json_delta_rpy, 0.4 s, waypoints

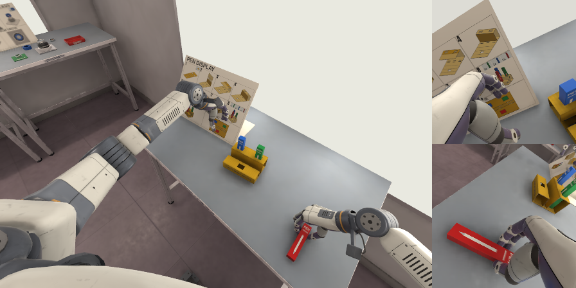R 412 -200 866, -15 7 -99, 42 91 0, 20, tips 15 27 124, 23 62 125, 6 62 125, -9 40 59, -21 40 53. L 716 185 993, -6 -17 -98, -95 31 0, 64, tips 15 -7 124, 23 -86 125, 6 -86 125, -10 -40 66, -21 -40 59. Camera 125 23 1558, 63 19 -75, 29 -96 0

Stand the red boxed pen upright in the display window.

{"right": {"position": {"x": 15.5, "y": 23.4, "z": 52.6}, "rotation": {"roll": -7.8, "pitch": -18.3, "yaw": 2.6}, "grip": 0.05, "thumb": {"thumb_x": 1.0, "thumb_y": 20.4, "thumb_z": -6.5}, "index": {"index_x": -1.0, "index_y": -11.0, "index_z": -3.9}, "middle": {"middle_x": -0.4, "middle_y": -9.6, "middle_z": -3.9}, "ring": {"ring_x": -1.0, "ring_y": 1.7, "ring_z": -2.3}, "little": {"little_x": -0.1, "little_y": 1.2, "little_z": -2.3}}, "left": {"position": {"x": 0.2, "y": -0.2, "z": -0.1}, "grip": 0.68, "thumb": {"thumb_x": 0.0, "thumb_y": -0.3, "thumb_z": 0.0}, "index": {"index_x": 0.0, "index_y": -0.1, "index_z": 0.0}, "middle": {"middle_x": 0.0, "middle_y": -0.1, "middle_z": 0.0}, "ring": {"ring_x": 0.0, "ring_y": 0.0, "ring_z": 0.1}, "little": {"little_x": 0.0, "little_y": 0.0, "little_z": -0.4}}}
